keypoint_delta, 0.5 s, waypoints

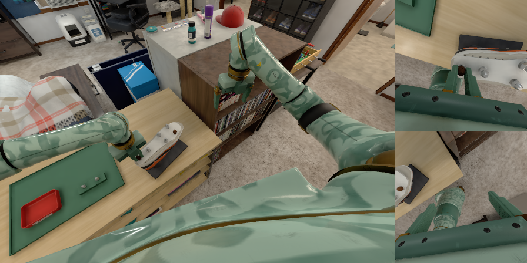R 128 397 408, 0 100 0, 95 0 31, 110. L -244 539 239, 1 100 0, 72 0 69, 15. Base. Camera 711, 0 83 56, 100 0 0

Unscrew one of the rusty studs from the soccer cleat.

R500500500 L500500500495501520505501481
